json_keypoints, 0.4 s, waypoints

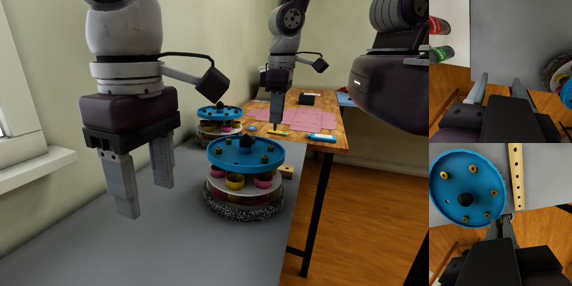R 298 -61 212, 0 -1 -100, 0 -100 1, 14. L 383 340 212, 0 0 -100, -1 -100 0, 55. Base. Camera 209 515 370, 39 -84 -38, -91 -42 -1
{"right": {"points": [297.7, -59.3, 331.8, 297.7, -43.5, 211.6, 297.6, -77.8, 212.0]}, "left": {"points": [383.1, 339.7, 331.7, 382.7, 302.2, 211.7, 383.6, 377.1, 211.7]}, "base": [0.0, 0.0, 0.000]}

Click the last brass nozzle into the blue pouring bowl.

{"right": {"points": [309.6, 35.9, 331.6, 309.4, 45.4, 211.5, 309.4, 25.2, 211.6]}, "left": {"points": [383.7, 340.2, 331.3, 383.2, 302.7, 211.4, 384.2, 377.6, 211.3]}}
